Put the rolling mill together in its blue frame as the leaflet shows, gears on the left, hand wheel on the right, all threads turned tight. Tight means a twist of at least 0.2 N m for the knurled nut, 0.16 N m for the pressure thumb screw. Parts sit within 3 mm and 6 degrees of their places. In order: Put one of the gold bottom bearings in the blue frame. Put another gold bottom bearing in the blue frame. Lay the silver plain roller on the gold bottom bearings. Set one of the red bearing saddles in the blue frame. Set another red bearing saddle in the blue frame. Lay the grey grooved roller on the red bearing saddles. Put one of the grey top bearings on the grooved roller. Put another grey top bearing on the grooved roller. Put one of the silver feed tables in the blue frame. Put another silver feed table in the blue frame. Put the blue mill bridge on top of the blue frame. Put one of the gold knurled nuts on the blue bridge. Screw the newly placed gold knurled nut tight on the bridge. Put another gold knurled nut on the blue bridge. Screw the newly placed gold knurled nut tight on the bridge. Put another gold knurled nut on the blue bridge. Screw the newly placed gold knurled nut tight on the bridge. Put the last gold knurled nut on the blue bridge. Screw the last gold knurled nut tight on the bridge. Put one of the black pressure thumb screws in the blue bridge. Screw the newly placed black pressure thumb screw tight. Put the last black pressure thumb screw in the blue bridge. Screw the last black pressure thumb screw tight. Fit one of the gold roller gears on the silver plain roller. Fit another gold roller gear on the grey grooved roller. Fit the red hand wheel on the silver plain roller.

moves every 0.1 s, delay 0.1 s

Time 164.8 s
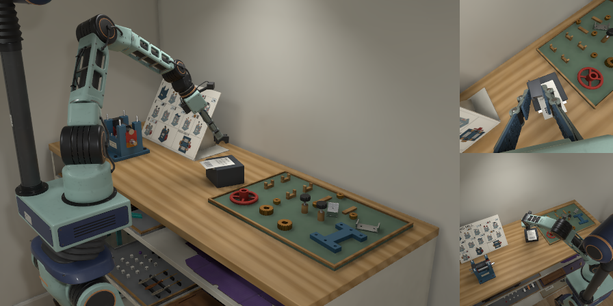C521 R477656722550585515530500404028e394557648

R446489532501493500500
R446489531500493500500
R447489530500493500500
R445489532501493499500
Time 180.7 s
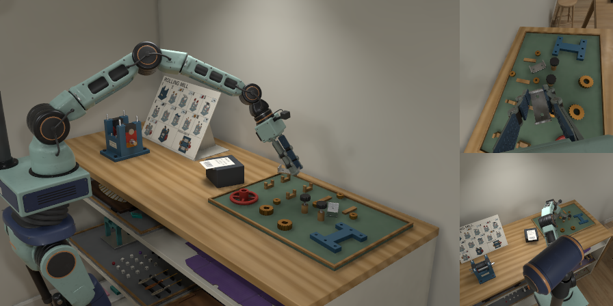C521 R548668661553582478460501408034e431580671

R455502539499502500500
R452502540499502501500
R450503541499503501500
R451503540
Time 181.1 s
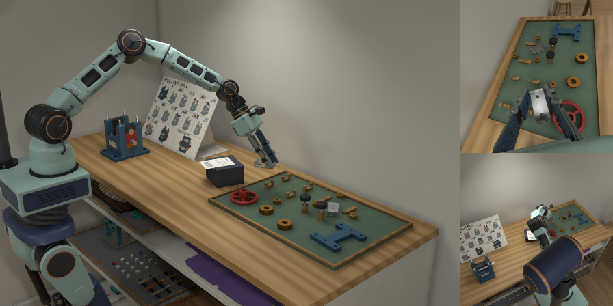C521 R525669681552582476457501410034e412572688

R451503542500502501500
R451502541500502501500
R452502540499502500500
R452503541499502500500
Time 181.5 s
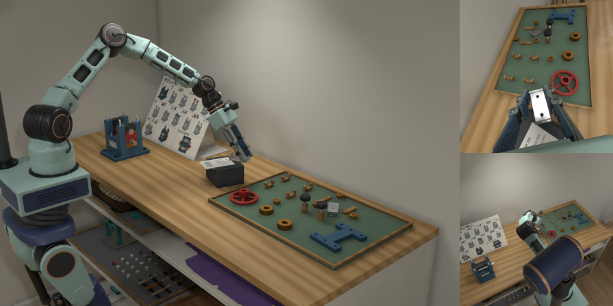C521 R504670699551582475455501411034e394570699

R451504541499503501500
R451503541
R452503541500502500500
R452504541
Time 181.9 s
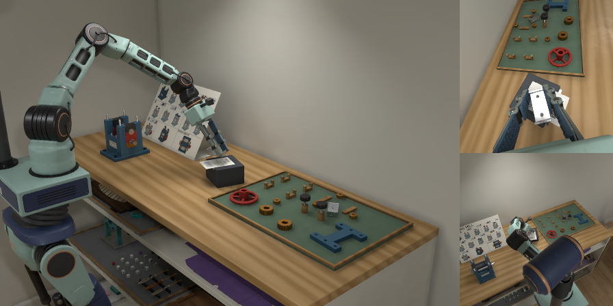C521 R482672717550582472452500412034e377571706

R452507541500502500500
R455511538
R466522529500501500500
R478533519
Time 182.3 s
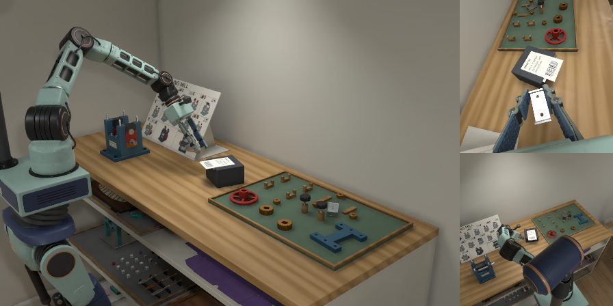C521 R463678733550582471450500414034e364577712

R488539510500501501500
R495537504
R499527500
R500517500
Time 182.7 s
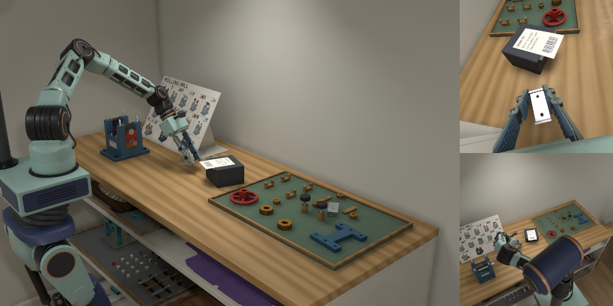C521 R460693736549582470449499414034e364587717

R500507500
R500502500
hold
hold
hold
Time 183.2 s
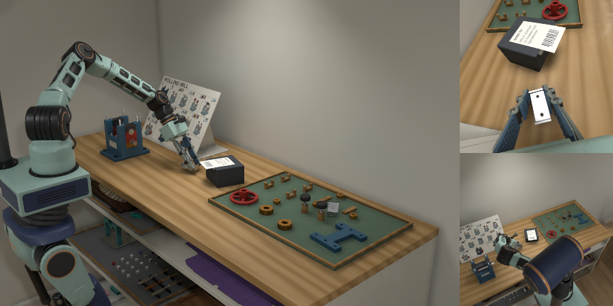C521 R460695735549582471449500414034e365588717

R500502500
R500504500
R500505500
R500506500
R500506500
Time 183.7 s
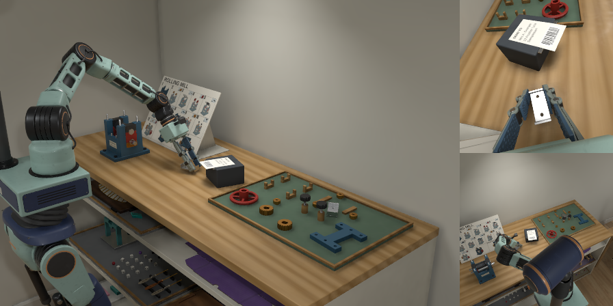C521 R460697736549582471449500414034e365590718

R500505500
R500500500500500500512
hold
hold
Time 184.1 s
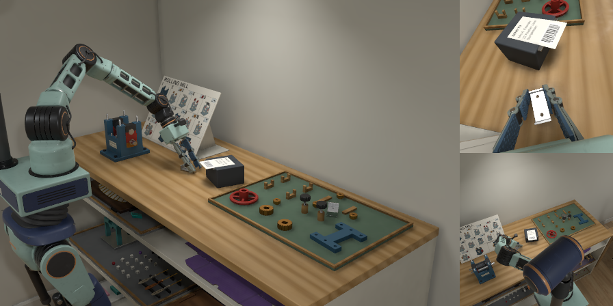C521 R460698736549582470449500414039e365590718

hold
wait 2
R499499500
R496494502
R493488505500499501504
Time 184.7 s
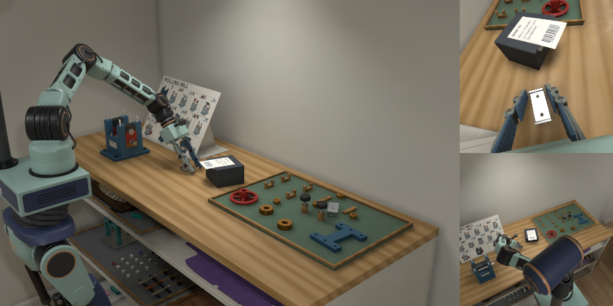C521 R460698736549582471449500414046e365590718

R490481508498492506500
R488478510495485511508
R493484507493479515500
R499494505493475517506
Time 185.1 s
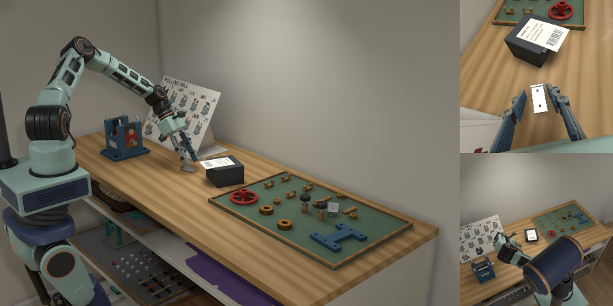C521 R455689739544586474464491407055e368579713

R503500503494472518500
R503501503495471518506
R503500503497471517500
R503500503498471516506
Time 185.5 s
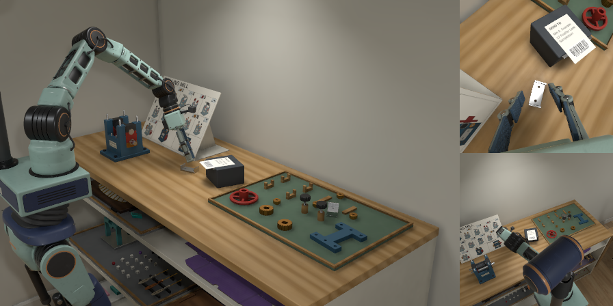C521 R456689740532593481504478402065e380573707

R503500503499470515500
R503500503500470515506
R503500503502471514500
R503500502503472512504
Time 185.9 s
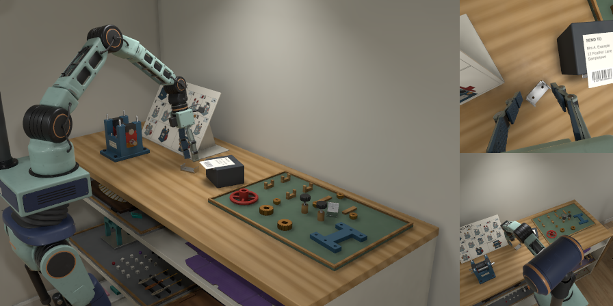C521 R457689742517598490551483416076e395570698

R502500502503476510500
R501500502503481508500
R501501502503486505500
R501500501502491503500
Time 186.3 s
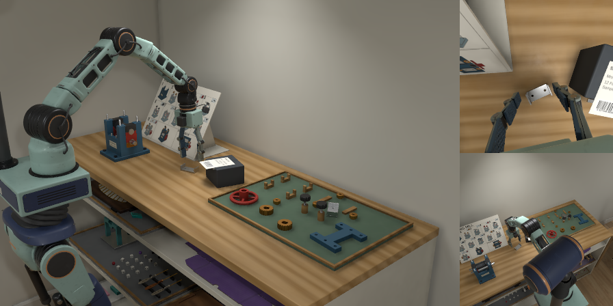C521 R459688743503600498582497442080e407570690

R500500500501494502500
R500500500500497502500
R500500500500499501500
hold
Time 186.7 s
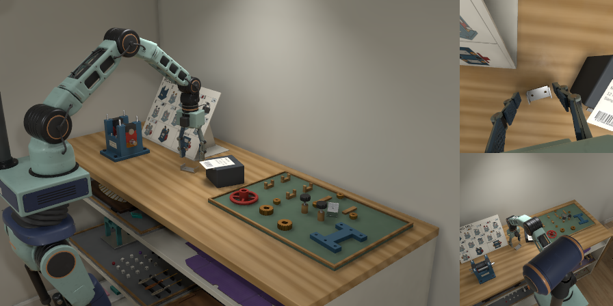C521 R459688743500600500586500449080e409571689

hold
hold
hold
R501506500
R501512500500499500500
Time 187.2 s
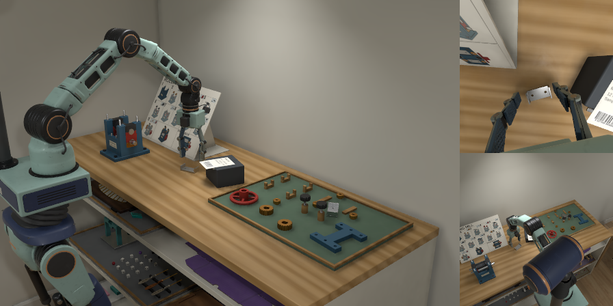C521 R459689743500600500586500449080e409571689

R501519500
R501521500
R500517500
R500511500
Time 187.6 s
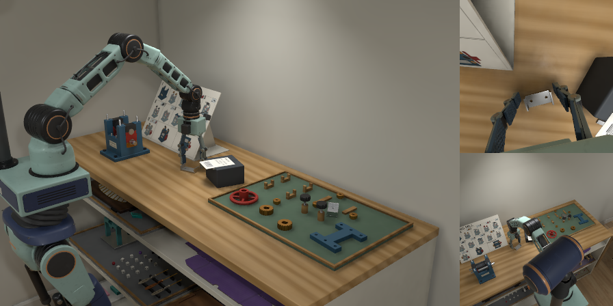C521 R459697743500600500586500450080e411575691

hold
R500502500
R500501500500500500477
hold
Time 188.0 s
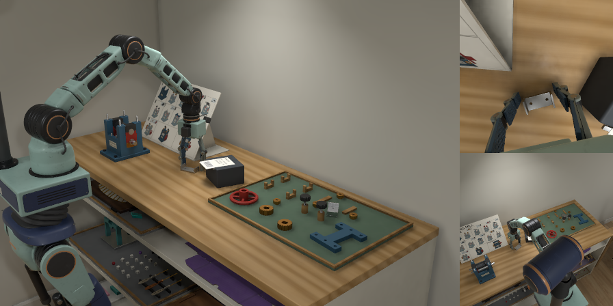C521 R459699743500600500586500450080e412576692

hold
R500500499
hold
hold
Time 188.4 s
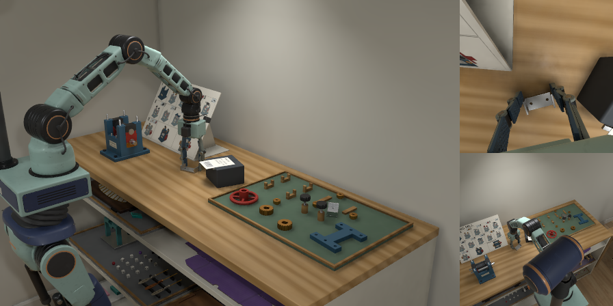C521 R459699743500600500586500450067e412576692

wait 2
R500492500
R498482502
R492466507500501500500
R485455513500503500500
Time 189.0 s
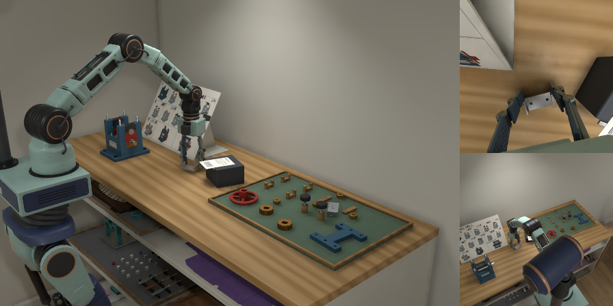C521 R458693744500600500586500449067e409572690

R475452522500504500500
R467457528500505500500
R464460532499506500500
R463460533499506501500
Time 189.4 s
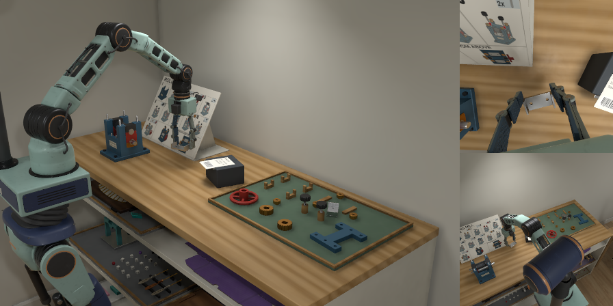C521 R446673754500600500583500444067e398564691

R463463532500506501500
R461465533501506500500
R458468535500506500500
R457472537500506500500
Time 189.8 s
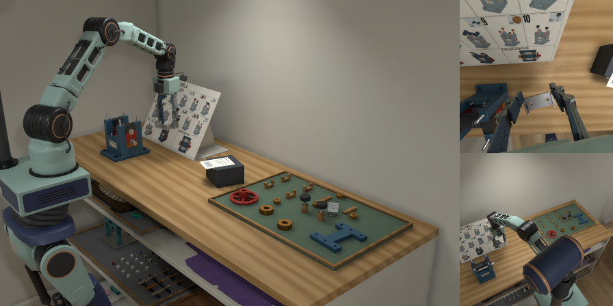C521 R429657768500600500577500436067e388562695

R457477538500507500500
R455480539500507500500
R454485539500507500500
R456492537501507500500
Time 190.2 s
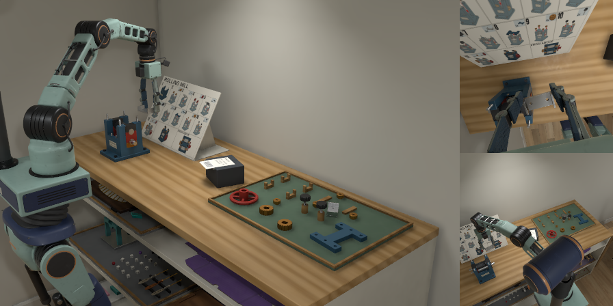C521 R412648783500600499571499429067e382567702

R465507529501506501500
R476520520501504501500
R489523511
R496518504
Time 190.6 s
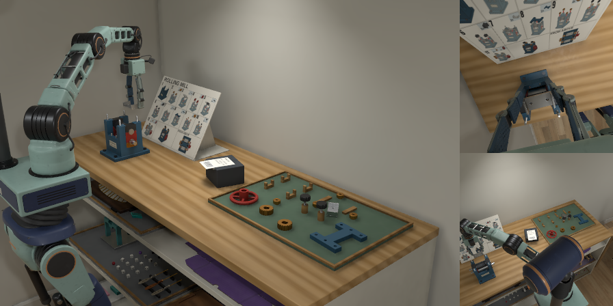C521 R396651796500600500564500423067e376579711

R500512500500500500500
R500507500
R500503500
hold
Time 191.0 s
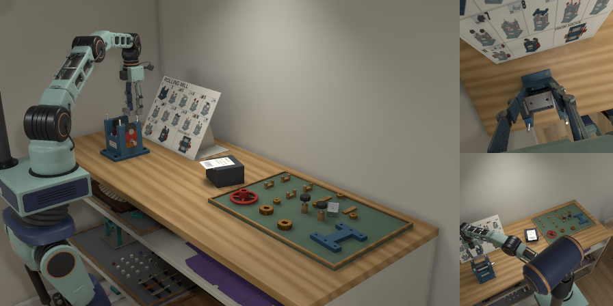C521 R395656797500600500564500423067e376580712

hold
hold
hold
R502503500
R504508501501500500500
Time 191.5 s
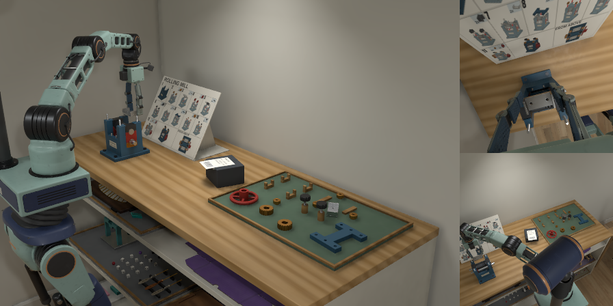C521 R395656797500600500564500423067e376580712

R504516501
R501522500
R499525500
R499525500
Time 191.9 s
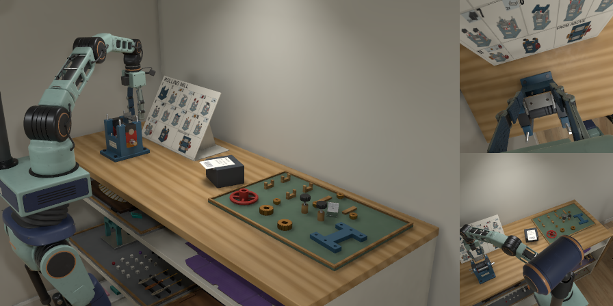C521 R397664797500600501564501423067e376582713

R500520500
R500515500
R500510500
R500508500
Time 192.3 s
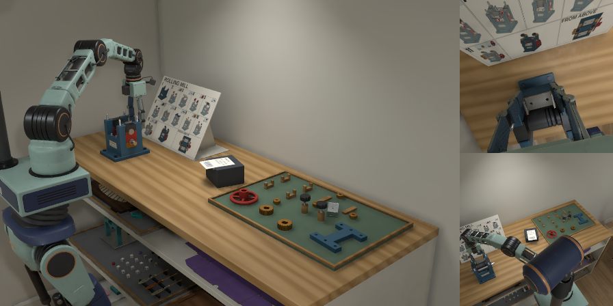C521 R396672797500600501564501423067e376584713

R500507500
R500507500
R500506499
R500504499
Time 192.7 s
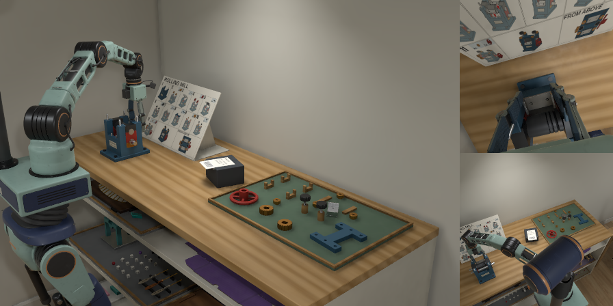C521 R396676797500600501564501423067e376585714

R500501500
hold
hold
R500501500500500500511
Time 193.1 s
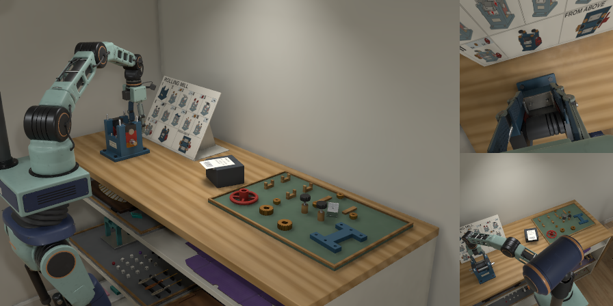C521 R396677797500600501564500423067e377585714

hold
hold
hold
R500495500
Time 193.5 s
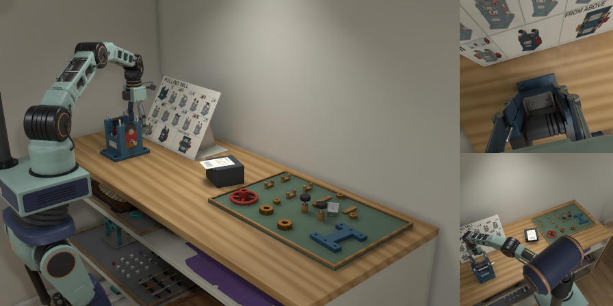C521 R396677797500600501564500423078e377585714

R499487500
R499473500
R500459500
R500453500
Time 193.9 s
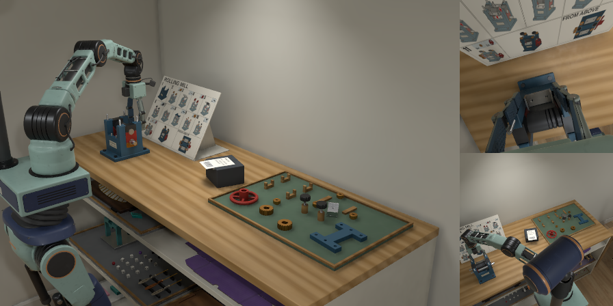C521 R396669797500600501564501423078e376581712

R500456500
R500466500
R500477500
R500489500
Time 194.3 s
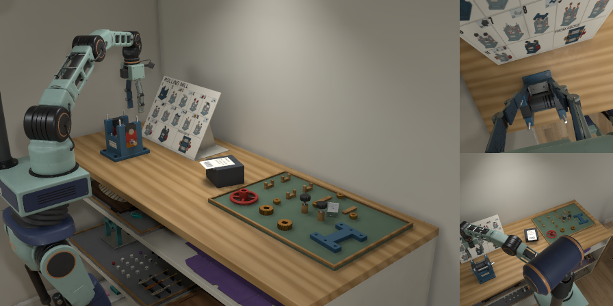C521 R396651797500600501564501423078e376579711

hold
R500500500
R500500500
hold
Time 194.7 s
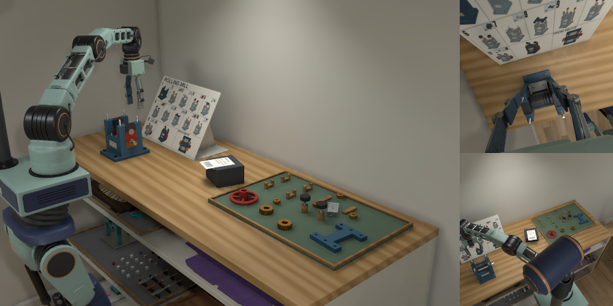C521 R396649797500600501564500423078e376579711

B500499500
B500496500
B500493500
B500489500
B500484500
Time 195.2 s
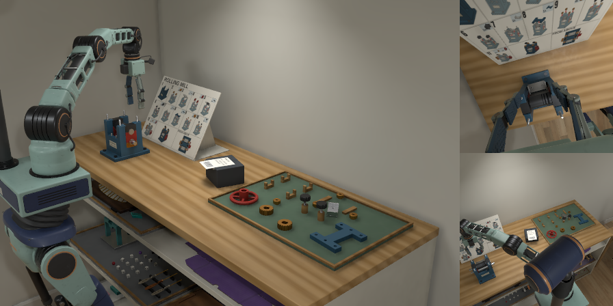C521 R398649795500600500564500423078e378579709

B500481500
B500477500
B500474500
B500471500
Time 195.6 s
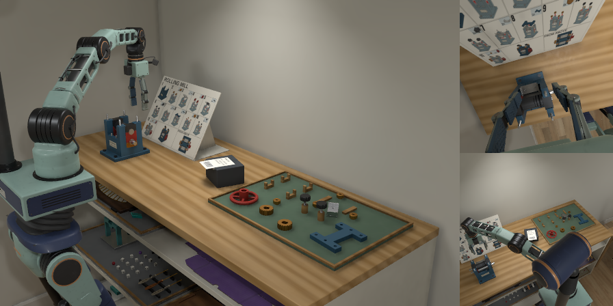C521 R403649789500600500564500423078e384579702

B500469500
B501467500
B501466500
B500464500
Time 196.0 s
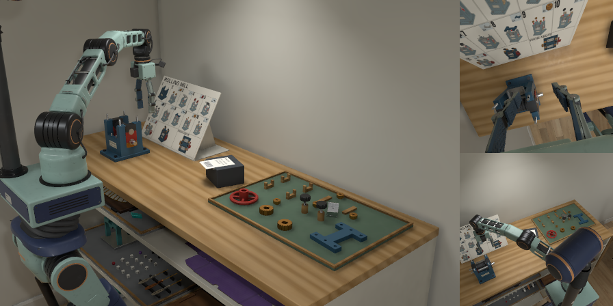C521 R412649778500600501564500423078e393579691

B500463500
B500462500
B500463500
B500463500
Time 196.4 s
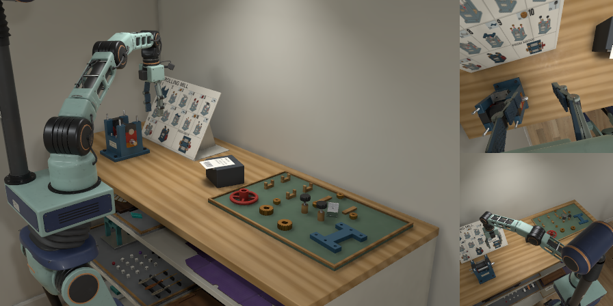C521 R421649767500600501564500423078e401579681

B500463500
B500464500
B500466500
B501468500
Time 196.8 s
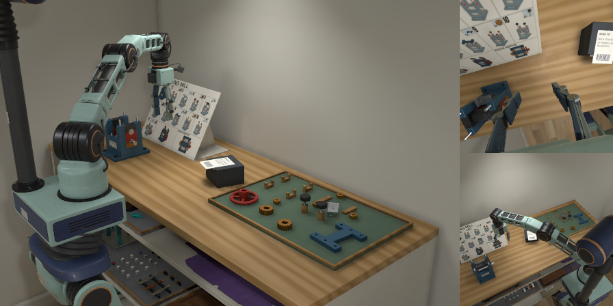C521 R433649752500600501564501423078e414579665

B501470500
B500473500
B500476500
B500479500
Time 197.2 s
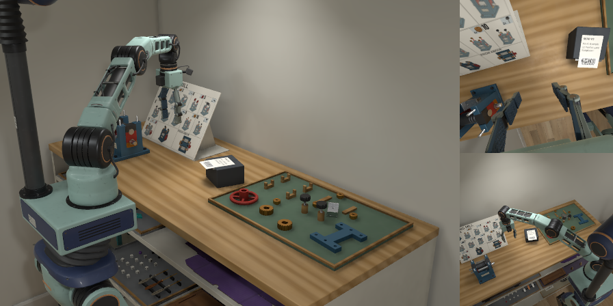C521 R441649743500600501564501423078e422579656

B500482500
B500486500
B500490500
B500494500
